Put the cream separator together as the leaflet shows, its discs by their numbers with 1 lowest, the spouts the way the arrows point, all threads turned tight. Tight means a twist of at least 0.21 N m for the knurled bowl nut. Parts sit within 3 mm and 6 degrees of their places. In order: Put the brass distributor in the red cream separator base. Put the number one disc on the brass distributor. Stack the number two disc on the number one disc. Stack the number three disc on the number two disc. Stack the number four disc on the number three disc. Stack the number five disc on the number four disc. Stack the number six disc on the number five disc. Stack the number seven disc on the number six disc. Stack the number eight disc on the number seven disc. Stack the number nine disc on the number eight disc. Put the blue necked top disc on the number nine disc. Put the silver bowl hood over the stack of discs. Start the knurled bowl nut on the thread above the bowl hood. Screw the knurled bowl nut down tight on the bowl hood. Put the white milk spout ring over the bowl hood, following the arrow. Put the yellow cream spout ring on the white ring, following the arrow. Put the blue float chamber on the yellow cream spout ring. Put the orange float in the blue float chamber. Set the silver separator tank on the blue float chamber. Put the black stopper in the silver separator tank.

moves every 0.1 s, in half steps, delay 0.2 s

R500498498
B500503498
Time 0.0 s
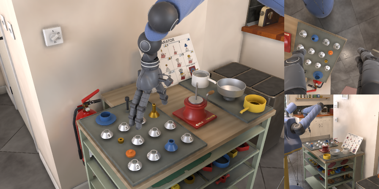C531 R499645455501600500437501422152t500408677i515590678m485590678e576527527

B501510492
B503521483
R498500494 B504532474
B505542467
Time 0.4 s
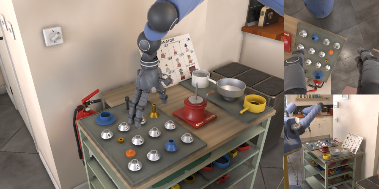C531 R497644457501600500435500424152t500408677i515590678m485590678e575527526

B507549461
B508556455
B509562450
B510566448
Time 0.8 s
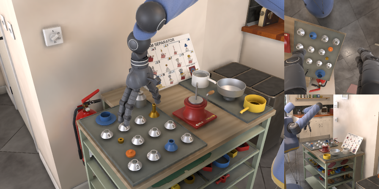C531 R488645461501600500427501431152t500408677i515590678m485590678e573527521

B510568446
B510569445
B510568446
B510564450
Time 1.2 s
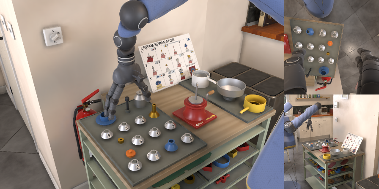C531 R476645469501600500417501444152t500408677i515590678m485590678e570527515

B509559453
B507552458
B506545464
B505536472
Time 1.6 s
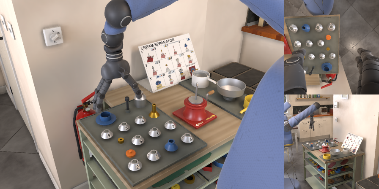C531 R466645477501600500410501456152t500408677i515590678m485590678e566527510

B503526480
B501515488
hold
hold
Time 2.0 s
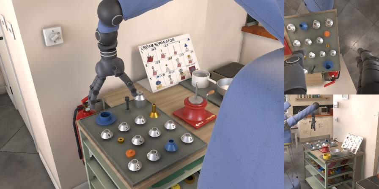C531 R462645482501600500408501462152t500408677i515590678m485590678e564527508

hold
hold
hold
hold
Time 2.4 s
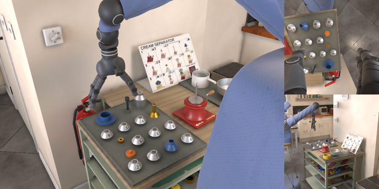C531 R463645482501600500408501462152t500408677i515590678m485590678e564527508

hold
hold
R508504506500496500500t500502500i500498500m500498500
R515512521500492500500t500511500i500489500m500489500
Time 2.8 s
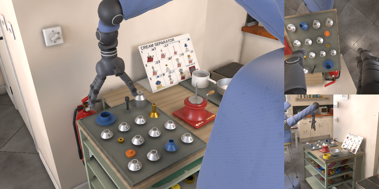C531 R462645482501600500408501462152t500408677i515590678m485590678e564527508

R528526542500484502500t500512500i500488500m500488500
R539536558500478502500t500510499i500490499m500490499
R552546575500474502500t500508499i500490499m500490499e554520541
R555550579500470502500t500506500i500489500m500489500e556520541
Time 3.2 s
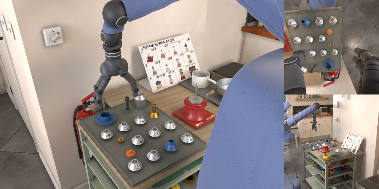C531 R466649488500600499411500454137t500420677i515579679m485579679e567528511

R555552581500470504500t500506500i500488500m500488500e556522539
R553552581498470502500t500507500i500488500m500488500
R553552581500470502500t500507500i500488500m500488500
R553550581500468502500t500508500i500488500m500488500
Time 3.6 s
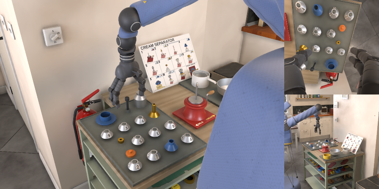C531 R478660506499600498423498436115t500428677i515565678m485565678e579532519

R553552579500468502500t500508500i500488500m500488500e546524529
R553550581500470502500t500509500i500488500m500488500e543522525
R553550581500470502500t500509500i500488500m500488500e541524524
R553550581498470502500t500510500i500488500m500488500e537528524
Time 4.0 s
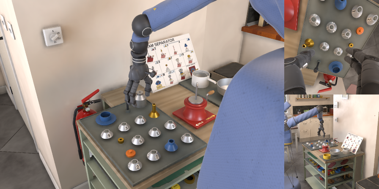C531 R491673526498600496442495418087t500439677i515548678m485548678e592538527

R553550579498472502500t500509500i500495500m500495500e531526520
R548546573500474502500t500511500i500495500m500495500e523528517
R538536560502476500500t500512500i500496500m500496500e523534519
R531528546500482500500t500512500e525546524
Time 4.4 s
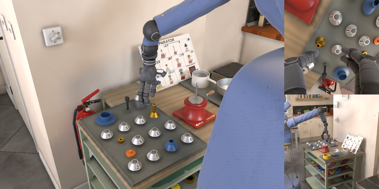C531 R502684543497600493461493408065t500451677i515539678m485539678e600543531

R522520529500488500500t500506499i500494499m500494499e519540519
R513512519502494500500t500503500i500499500m500499500
R504502506502496500500t500502500i500501500m500501500
hold
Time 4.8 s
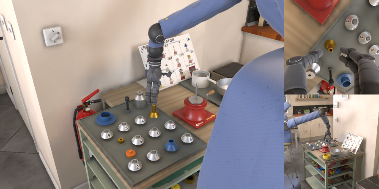C531 R507689550498600492470492405050t500462676i515534678m485534678e604549535

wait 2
Rt500504499i500497499m500497499
Rt500502500i500498500m500498500
Rt500506499i500496500m500496500
Rt500500501i500501501m500501501
Ri500501500m500501500
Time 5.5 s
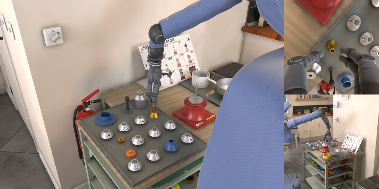C531 R507689551498600493471493404045t500466676i515533678m485533678e604549535

Ri500501500m500501500
Rt500499500
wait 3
R498496496
R498494494
hold
hold
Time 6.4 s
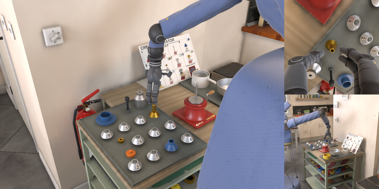C531 R507689551498600493471493404046t500465677i515534678m485534678e604549535

R498498498
hold
R498506498t500505500i500495500m500495500
R500516496
R500532496t500505500
R500546498t500505500i500495500m500495500
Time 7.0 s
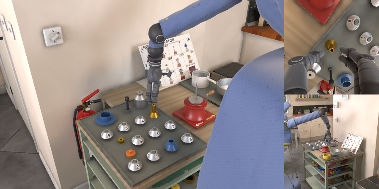C531 R507690550498600493471493404041t500468677i515531678m485531678e604550535

R498546498
R498532498t500504499i500498500m500498500
R498514498t500511496i500493498m500493498
Rt500503499i500498500m500498500
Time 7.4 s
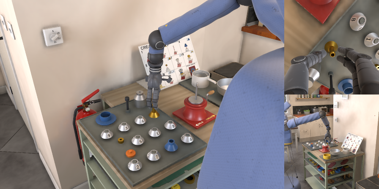C531 R507699550498600493471492404030t500473677i515526678m485526678e602556537

Rt500506499i500495499m500495499
R500498498t500499502i500499501m500499501
Rt500501502i500497501m500497501
Rt500502502i500497501m500497501
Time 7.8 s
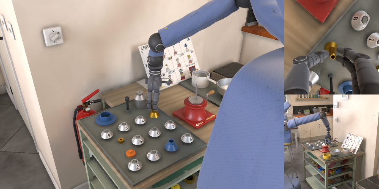C531 R507701550498600493471493404019t500480675i515522677m485522677e602557537

Rt500504500i500496500m500496500
Rt500505500i500495500m500495500
Rt500505500i500495500m500495500
Rt500500499i500495500m500495500
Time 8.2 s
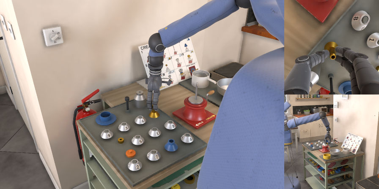C531 R507701550498600493471493404015t500482677i515519678m485519678e602557537

Rt500499500i500495500m500500499
Ri500495500
Ri500495500m500501500
Rt500506498i500497499m500495499
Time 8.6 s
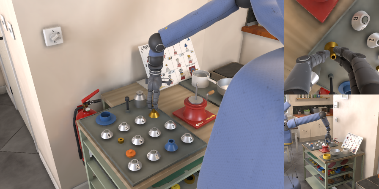C531 R507701550498600493471493404010t500483677i515513678m485516678e602557537

Rt500516493i500491495m500488496
hold
Rt500515493i500491495m500488495
Rt500517492i500491496m500485494
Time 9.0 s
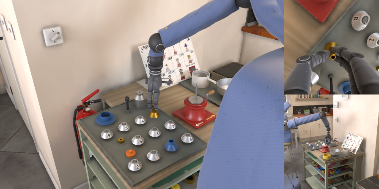C531 R507701550498600493471493404004t500486676i515509677m485515678e602557537

Rt500518491i500491496m500483493
hold
R498496498i500492497m500482493
R498488498
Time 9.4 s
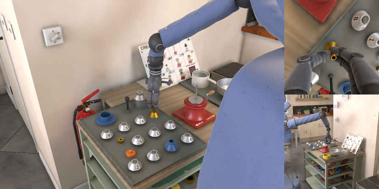C531 R507701550498600493471493404002t500487675i515507676m485515678e602557537

R500478496e496488496
R502460496e502478494
R506444494500496500500t500519491m500480492e509466490
R520424493500488500500t500521489i500490495m500478490
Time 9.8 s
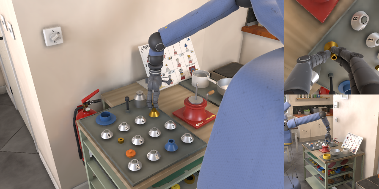C531 R507698550498600493471493404002t500487675i515506676m485516678e603554536

R535412490500478500500t500524488i500488495m500476489
R549410487500472500500t500525486i500487494m500474488
R557418483500466498500e558460493
R561426486500464498500i500489495e560468494
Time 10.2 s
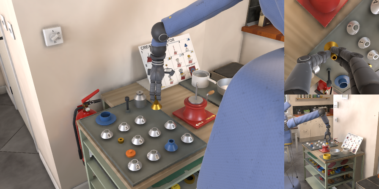C531 R513683549498600493482493402000t500488675i515505675m485516678e611541533

R559436485498464498500t500524487i500495498m500472487
R559444483498464498500i500491496m500476489
R561444484500464498500
R561446484500464498500
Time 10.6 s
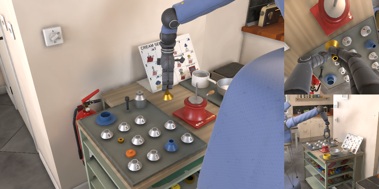C531 R525668546500600493508493401000t500491674i515499673m485516678e625532530

R561446484500464498500e559484491
R559448483500464498500e560490494
R559450485498464498500e553478485
R551454487498468498500e539470478
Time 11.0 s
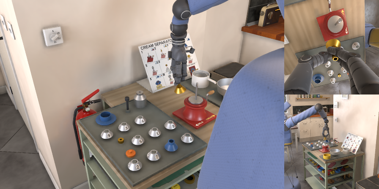C531 R537659544502600494531493405000t500492673i515496671m485516678e634526528

R541460486500474498500e531474480
R527472490500482498500t500522488m500474489e521482487
R516482493500490498500
hold
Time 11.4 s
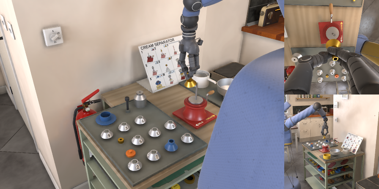C531 R549649541503600494553493416000t500492674i515496671m485516678e646520523

Ri500493497
hold
hold
R510494505494500508500
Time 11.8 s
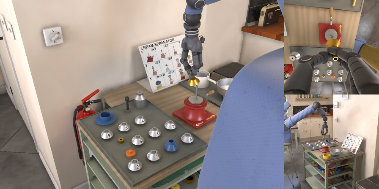C531 R551648541504600494556493417000t500492674i515496671m485516679e646519522

R521496515487500515500
R537498526483500523500m500473488
R540500530480500527500
R534506528480500525500e601574512
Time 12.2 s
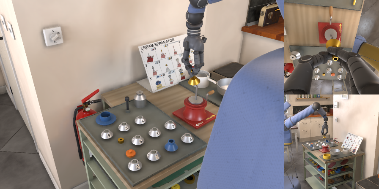C531 R553648543497599488556492418000t500492674i515496671m485516679e659524524

R525514520485500519500e579580517
R512520509491502512500
R502526500
R498542496
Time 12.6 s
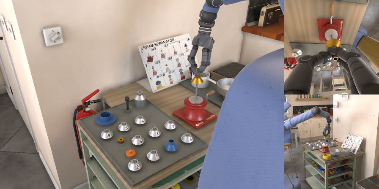C531 R560651549481595475558491419000t500492674i515496671m485516679e675538526

R498562496
R500576498t500523488
R500576500e491540519
R500564498t500523487e491534515
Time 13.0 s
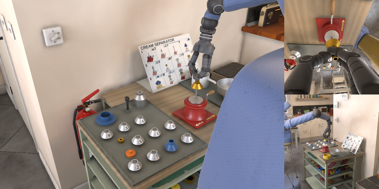C531 R560662548480595475557490419000t500492674i515496671m485516679e674545530

R500548496i500492496e493526512
R500530498m500472487
R500518498
R500506498
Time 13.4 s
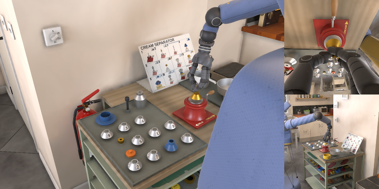C531 R560675549480595475557490418000t500492674i515496672m485516680e672551532

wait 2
R500500498t500520489i500495498m500475489
Rt500506496i500508503m500488494
Rt500489501i500520505m500502497
Rt500483502i500525506m500507498
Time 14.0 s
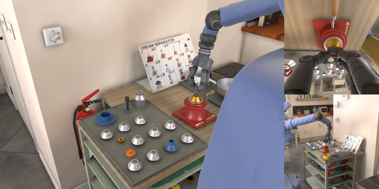C531 R560677549480595475557491418000t500492674i515496672m485517680e672551532

Rt500483503i500530508m500507499
Rt500491502i500531508m500504499
Ri500531508
Ri500525505m500498499
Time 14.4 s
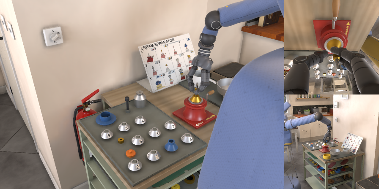C531 R560677549480595475557490418023t500475676i515515675m485527679e672551532

Ri500501500m500498500
Ri500491499
Ri500489498
Ri500493499
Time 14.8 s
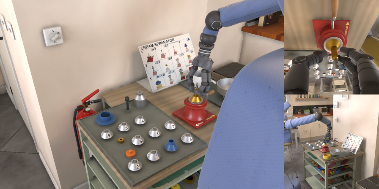C531 R560677549480595475557491418032t500475677i515533679m485525678e672551532

hold
R500490496
R500478498
R498456498
